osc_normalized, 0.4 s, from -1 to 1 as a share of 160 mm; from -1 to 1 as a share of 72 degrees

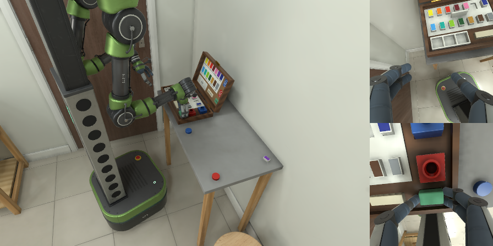R 365 -160 842, 0 0 -100, -26 -97 0, 43, tips 0 -30 145, 12 30 146, -12 30 146. L 332 154 912, 48 -14 -87, -47 -88 -12, 78, tips 0 48 145, 12 -47 147, -12 -47 146. Base. Camera -208 -986 1700, 43 59 -68, 82 -57 2

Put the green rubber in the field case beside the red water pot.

[0.002, -0.001, -0.001, 0.000, 0.000, 0.000, 0.21, 0.000, -0.099, 0.019, 0.000, 0.097, 0.011, 0.000, 0.096, 0.011, 0.000, 0.000, 0.000, 0.000, 0.000, 0.000, -0.25, 0.000, 0.000, 0.000, 0.000, 0.000, 0.000, 0.000, 0.000, 0.000, 0.000, 0.000, 0.000]
